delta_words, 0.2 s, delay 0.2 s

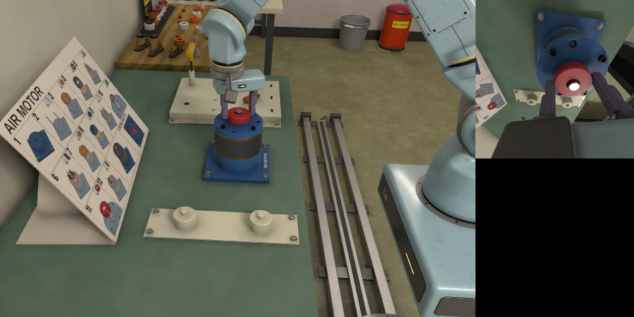R -14 452 809, 0 100 0, 96 0 29, 51. Base. Camera 574, 1 58 81, 100 -2 0

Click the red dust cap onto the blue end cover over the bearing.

R down 9 tipleft 1 close 10 B500500500
